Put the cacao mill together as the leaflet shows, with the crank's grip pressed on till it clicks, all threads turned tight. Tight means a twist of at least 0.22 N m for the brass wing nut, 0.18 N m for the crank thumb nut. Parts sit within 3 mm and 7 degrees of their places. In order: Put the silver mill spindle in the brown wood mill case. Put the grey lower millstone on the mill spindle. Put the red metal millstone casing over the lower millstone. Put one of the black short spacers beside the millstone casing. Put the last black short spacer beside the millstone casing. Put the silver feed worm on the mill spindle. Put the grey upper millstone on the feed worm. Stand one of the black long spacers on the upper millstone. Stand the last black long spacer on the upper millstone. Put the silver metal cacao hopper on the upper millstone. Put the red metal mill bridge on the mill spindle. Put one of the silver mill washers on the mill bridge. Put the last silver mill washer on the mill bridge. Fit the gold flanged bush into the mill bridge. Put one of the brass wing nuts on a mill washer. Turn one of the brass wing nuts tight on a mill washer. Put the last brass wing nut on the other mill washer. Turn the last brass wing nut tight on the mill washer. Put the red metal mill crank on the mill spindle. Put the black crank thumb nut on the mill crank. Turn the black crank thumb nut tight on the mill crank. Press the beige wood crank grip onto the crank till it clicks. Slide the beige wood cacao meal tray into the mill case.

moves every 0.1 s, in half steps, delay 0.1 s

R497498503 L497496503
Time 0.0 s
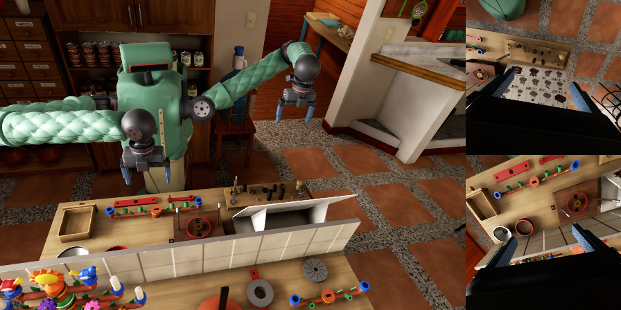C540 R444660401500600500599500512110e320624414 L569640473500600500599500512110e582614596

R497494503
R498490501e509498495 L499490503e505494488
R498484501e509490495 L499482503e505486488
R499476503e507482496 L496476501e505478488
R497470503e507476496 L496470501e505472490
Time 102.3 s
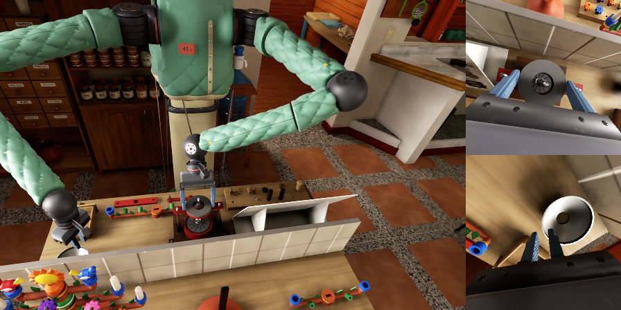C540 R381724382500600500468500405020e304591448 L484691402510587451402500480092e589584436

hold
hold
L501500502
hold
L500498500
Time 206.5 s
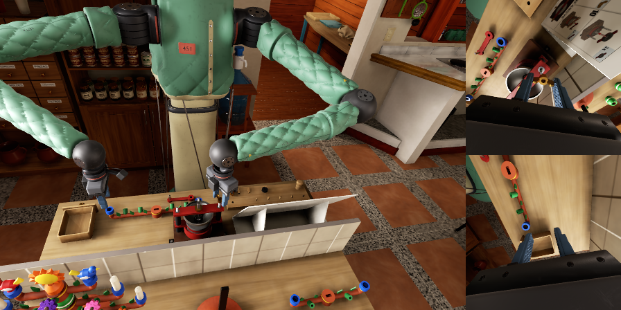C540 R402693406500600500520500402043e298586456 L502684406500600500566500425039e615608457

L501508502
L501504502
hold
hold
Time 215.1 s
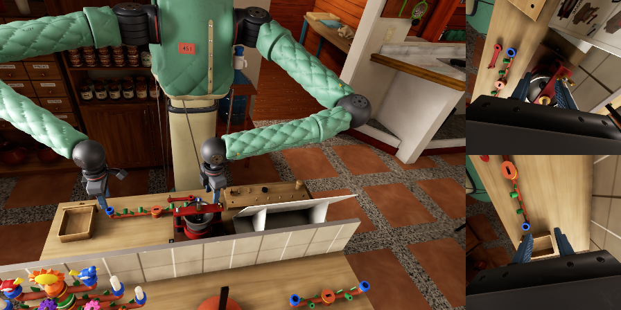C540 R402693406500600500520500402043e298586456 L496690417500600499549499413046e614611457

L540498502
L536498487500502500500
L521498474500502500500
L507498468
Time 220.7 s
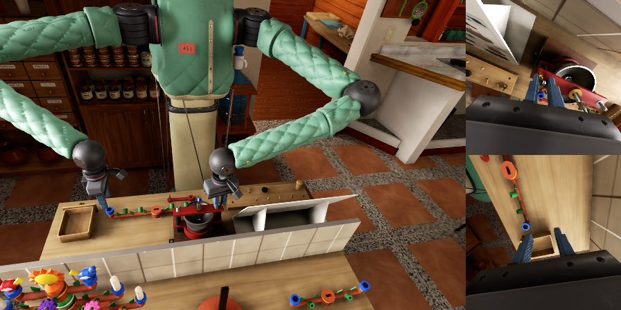C540 R402693405500600500520500402043e298586456 L502694407500600500404500472017e613596452

L501498502500584500500e488482487
L501498504500584500500
L501498504500582500500
L501498502500564500500
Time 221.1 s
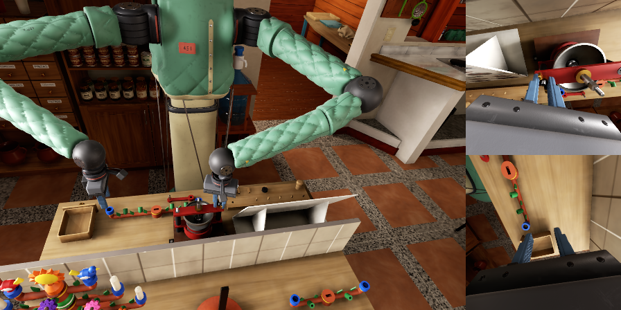C540 R402693406500600500520500402043e298586456 L502694408500600500404500528017e611592451

L501498502500546500500
L501498504500494500500
hold
hold
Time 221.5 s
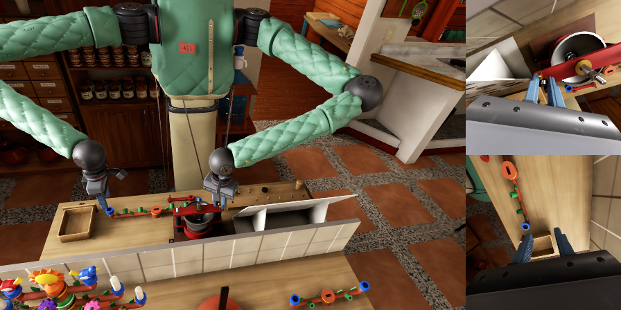C540 R402693405500600500520500402043e298586456 L502694408500600500406500535017e611592451

hold
hold
L501498502500500500520
hold
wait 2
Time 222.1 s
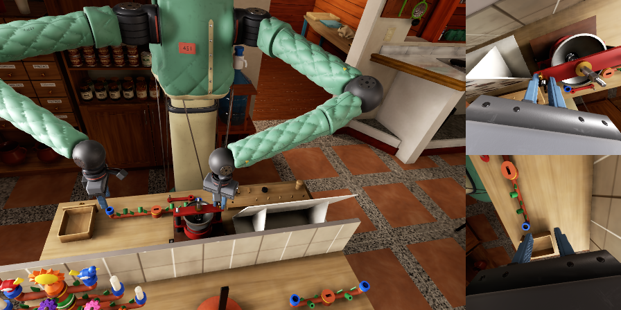C540 R402693406500600500520500402043e298586456 L502694408500600500406500535037e611592450

L503494503
L503478503
L503460503
L503452510498498501500
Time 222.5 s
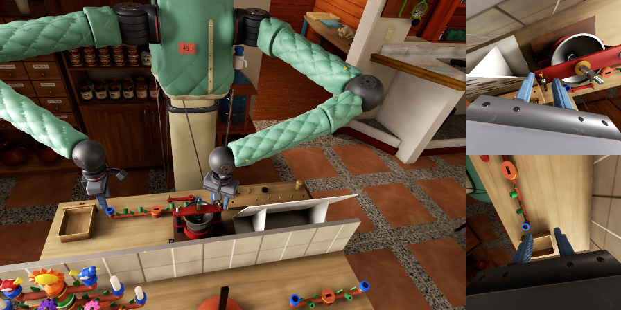C540 R402693405500600500520500402043e298586456 L502690408500600500406500535036e612590451

L506456519500494500500e508480504
L512480544500488500500e514490510
L519506567500482500490
L527524586500476500500
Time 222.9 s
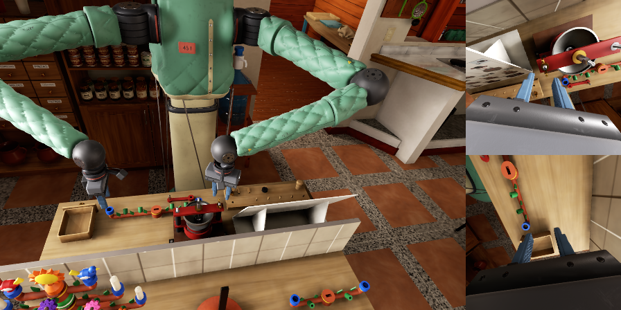C540 R402693406500600500520500402043e298586456 L504686415500600500404500527036e617588454

L530530595500474500500
L532548607500470500500
L534568619500468500500
L534582619500468500500
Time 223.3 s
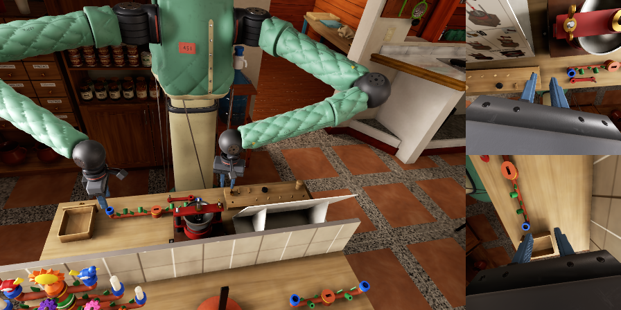C540 R402693406500600500520500402043e298586456 L510696437500600499400500506026e625597464

L535590615500468500500
L527594592500474500500e520570544
L520592569500480500500e508562531
L513576548500486500500
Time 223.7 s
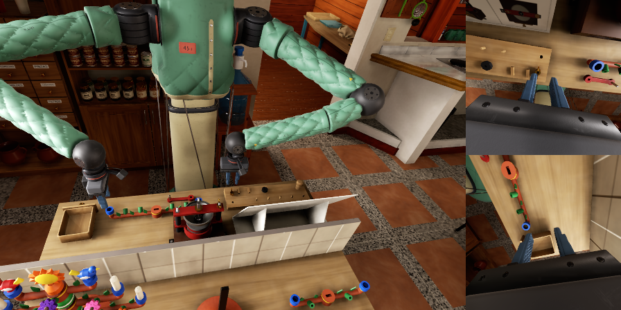C540 R402693406500600500520500402043e298586456 L516715456500600500401500487026e630611474

L512554536500490500500
L507542523
L504532511
L501518504
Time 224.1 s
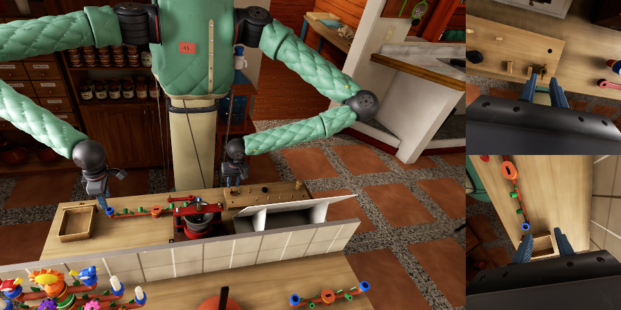C540 R402693406500600500520500402043e298586456 L517725461500600500401500483026e630618477

hold
hold
hold
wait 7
L501526502501500502500
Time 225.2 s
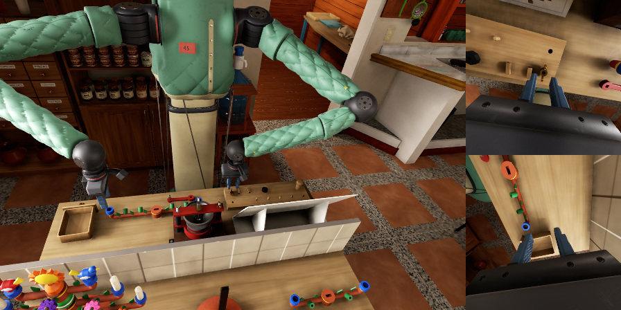C540 R402693406500600500520500402043e298586456 L517726461500600500401500483026e630618477

L501550502
L501554502
L501538502
L503518501
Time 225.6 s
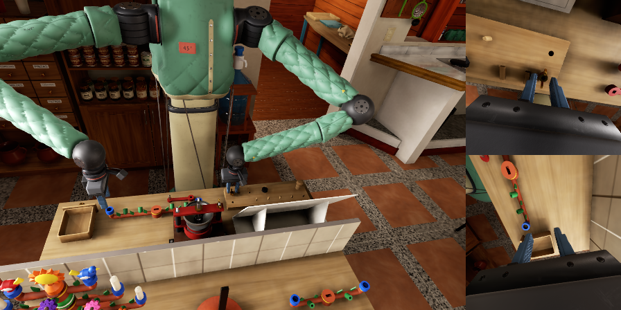C540 R402693406500600500520500402043e298586456 L517735461500600500401500483026e628624477

L503506503
hold
L501498504500500500482
hold
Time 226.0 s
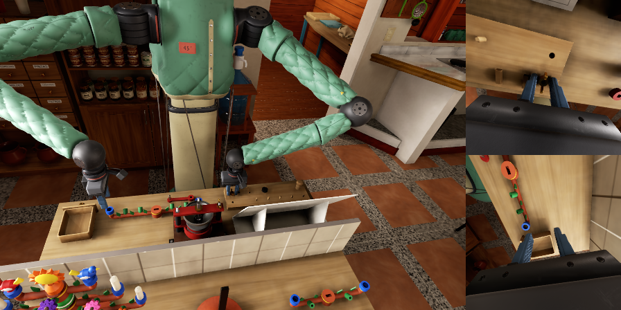C540 R402693406500600500520500402043e298586456 L517737461499600500401500483026e628624478

hold
hold
hold
hold
L501476502
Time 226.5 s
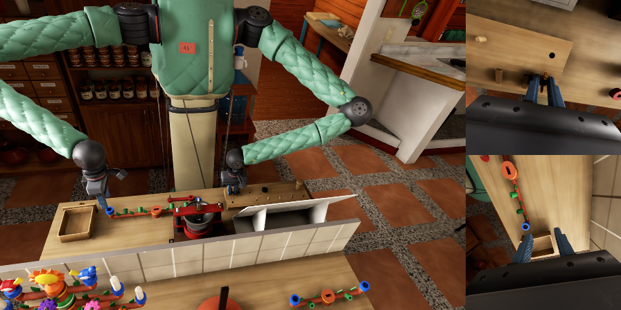C540 R402693405500600500520500402043e298586456 L517737461500600500401500483017e628624477

L499452498
L486432483500498500500
L470424465500494500500
L454416449500492500500e470460445
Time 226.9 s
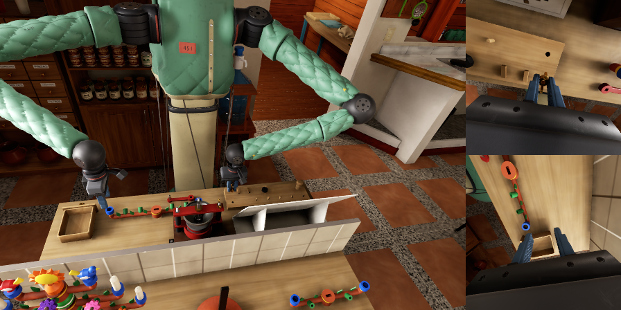C540 R402693406500600500520500402043e298586456 L514725457500600500402500481017e628619474

L447410439500492500500e461458437
L437412428500490500500
L427416416500488500500
L423424411500488500500
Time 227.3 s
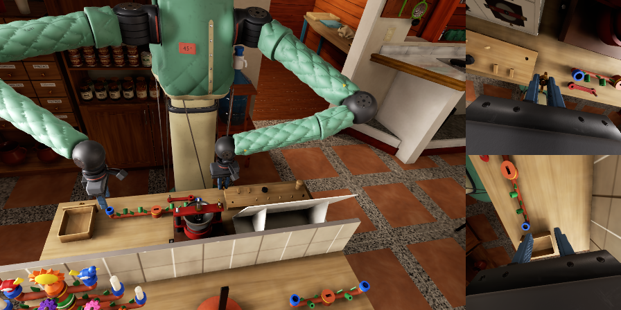C540 R402693405500600500520500402043e298586456 L501707442500600500403500474017e619611461

L420428406500488500500
L420438408500486500500
L420442406498486501500
L417444405498486501500e415478437
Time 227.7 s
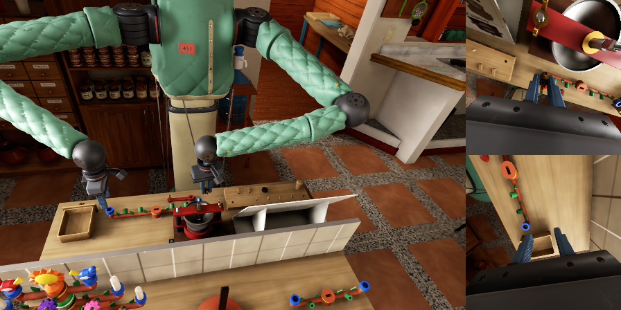C540 R402693405500600500520500402043e298586456 L484694422500600501406500465017e603606447

L423446411498488501500
L434456425498490501500
L447470439498492501500
L463484455500494500500
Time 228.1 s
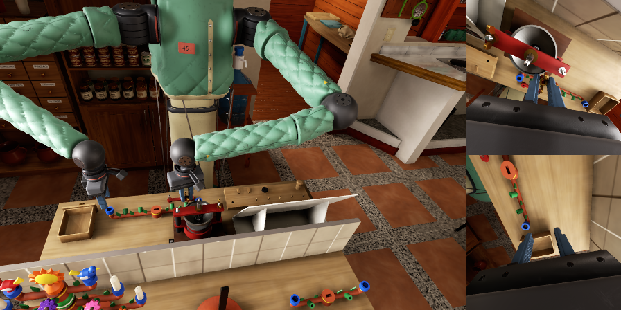C540 R402693405500600500520500402043e298586456 L470686405500600500409500458017e589603438

L473492467500494500500
L484498482
L493502492
L497506499
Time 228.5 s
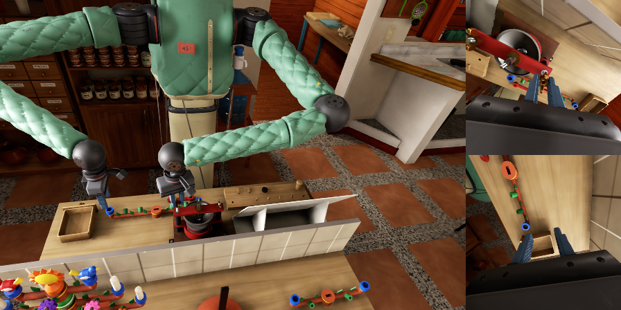C540 R402693405500600500520500402043e298586456 L466685400500600501410501456017e584603436

L501508502
hold
hold
hold
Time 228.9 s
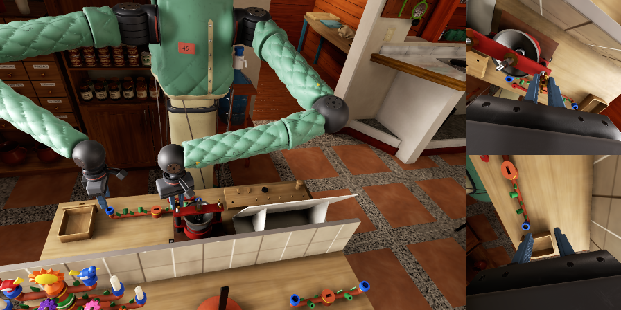C540 R402693405500600500520500402043e298586456 L465687400500600500410500456017e583604436

hold
hold
L501496504
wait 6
L501500504
L502504506
L502506506
L501506504
L501508502
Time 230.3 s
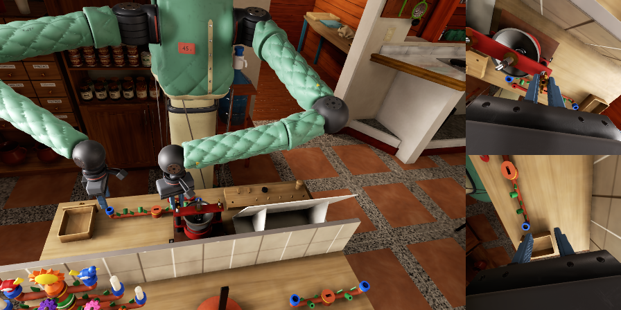C540 R402693406500600500520500402043e298586456 L465688400500600500410500456017e583605436

L501508502
L501508504
L501506504
L503508501
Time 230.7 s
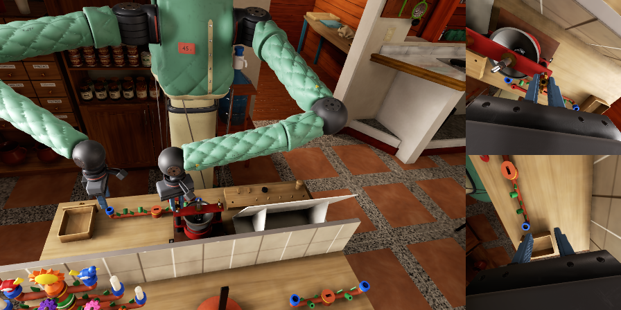C540 R402693405500600500520500402043e298586456 L465690400500600500410500456017e583606436

L503508501
L501508504
L501508504
L503506503
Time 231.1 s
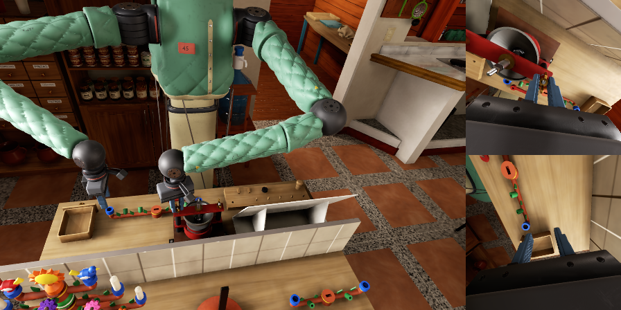C540 R402693406500600500520500402043e298586456 L465693400500600500410500456017e583607436

L503496503
hold
hold
hold
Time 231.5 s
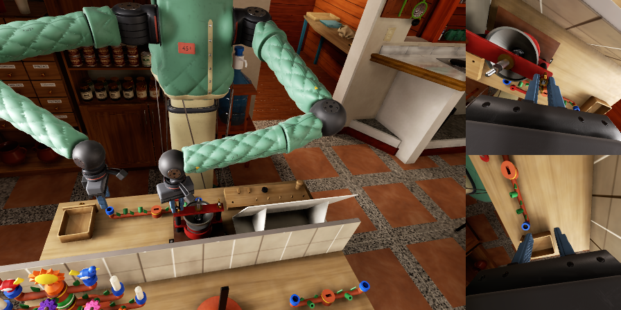C540 R402693405500600500520500402043e298586456 L465693400500600500410500456017e583608436

hold
hold
L503496503500500500529
hold
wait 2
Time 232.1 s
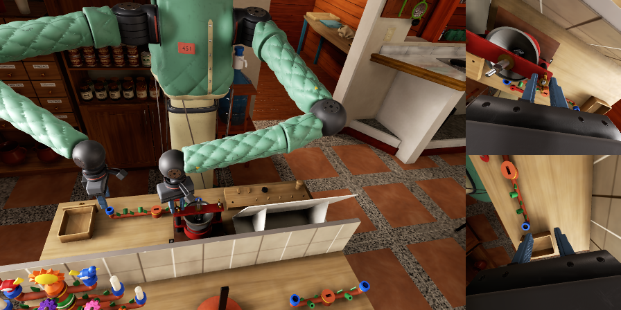C540 R402693406500600500520500402043e298586456 L465692400500600500410500456045e583607436

hold
hold
L496496501
L489486499
L487480492
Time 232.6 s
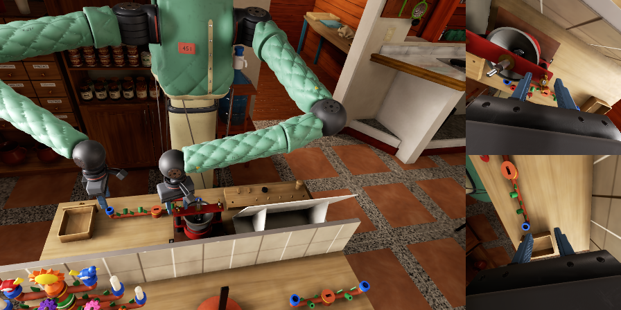C540 R402693405500600500520500402043e298586456 L465692400500600500410500456046e582607436

L495484477500496500500
L500492468500490500500
L498496467498488501500
L488498476498490501500
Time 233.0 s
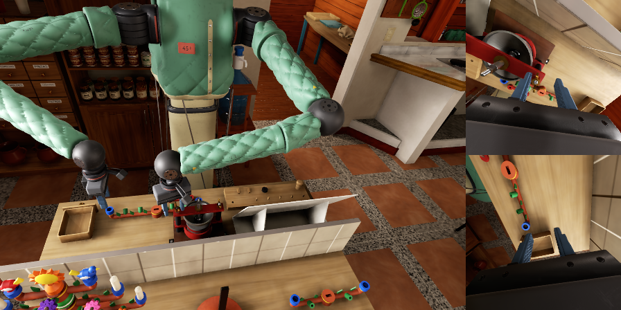C540 R402693406500600500520500402043e298586456 L463690395500600501412500452046e580607435

L477498486500490500500
L468496500500490500500
L467496515498490501500
L472498526498490501500
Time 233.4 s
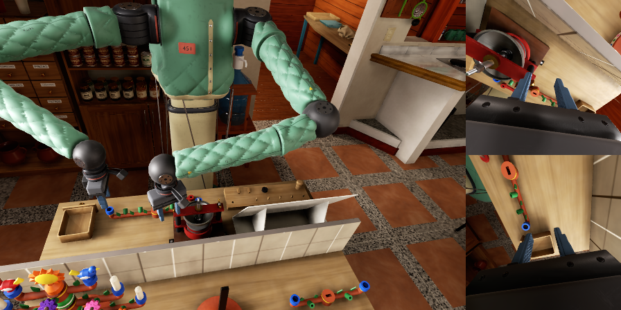C540 R402693405500600500520500402043e298586456 L459690392500600500416501446046e575608433

L482498535501488502500
L491498538501488502500
L509496535500488500500e508504504
L521496527500490500500
